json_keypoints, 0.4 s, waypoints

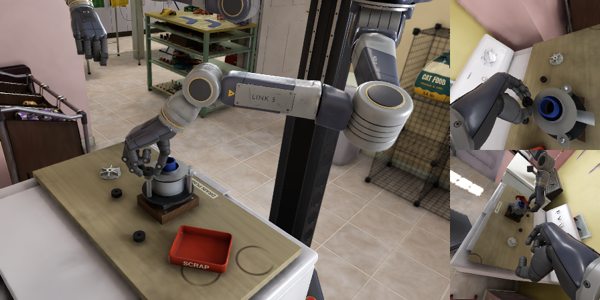R 480 -327 273, 0 0 -100, 22 98 0, 16, tips 17 25 107, 17 68 108, 6 43 74, -10 40 66, -22 39 60. L 555 2 143, 0 0 -100, -63 78 0, 18, tips 15 -30 124, 24 -63 125, 6 -63 125, -10 -40 60, -21 -40 54. Base. Camera 913 550 567, -64 -59 -49, -71 70 7
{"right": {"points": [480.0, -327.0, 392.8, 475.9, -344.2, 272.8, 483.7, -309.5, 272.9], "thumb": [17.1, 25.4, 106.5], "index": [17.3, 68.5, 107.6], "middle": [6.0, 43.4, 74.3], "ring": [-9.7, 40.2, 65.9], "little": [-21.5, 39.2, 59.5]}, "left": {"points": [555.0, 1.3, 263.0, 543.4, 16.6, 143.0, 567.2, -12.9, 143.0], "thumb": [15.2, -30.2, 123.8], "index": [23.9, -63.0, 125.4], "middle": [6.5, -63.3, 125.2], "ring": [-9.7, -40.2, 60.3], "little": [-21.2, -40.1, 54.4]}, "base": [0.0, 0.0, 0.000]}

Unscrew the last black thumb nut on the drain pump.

{"right": {"points": [480.2, -327.0, 392.7, 476.1, -344.4, 272.7, 483.9, -309.6, 272.7], "thumb": [17.1, 24.7, 106.6], "index": [17.2, 68.4, 107.9], "middle": [6.0, 43.2, 74.5], "ring": [-10.5, 40.2, 66.0], "little": [-21.0, 38.9, 59.7]}, "left": {"points": [556.0, 0.8, 262.6, 543.9, 2.9, 142.7, 566.9, -1.1, 142.6], "thumb": [15.6, -38.8, 121.7], "index": [23.0, -57.8, 123.9], "middle": [6.4, -59.0, 123.8], "ring": [-9.7, -41.4, 56.9], "little": [-21.4, -41.3, 51.3]}, "base": [0.1, -0.1, 0.000]}
